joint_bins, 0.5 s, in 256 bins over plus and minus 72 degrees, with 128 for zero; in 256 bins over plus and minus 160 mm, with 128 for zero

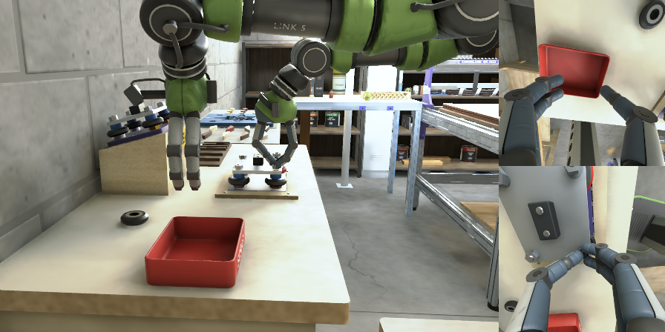R joints -28 11 76 -9 -48 -166, 548 10 73, 0 -1 -100, -96 -30 0, 0, tips 0 -7 142, 12 9 145, -12 9 146. L joints 25 18 76 40 -96 90, 558 368 131, 0 0 -100, 37 -93 0, 54, tips 0 36 145, 12 -35 146, -12 -35 146. Torso joints 829. Base. Camera 247 897 291, 37 -90 -24, -93 -38 0

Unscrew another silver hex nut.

128 128 128 126 128 131 56 128 108 133 128 145 132 128 145 132 128 128 129 128 128 128 109 128 128 128 128 128 128 128 128 128 128 128 128 128
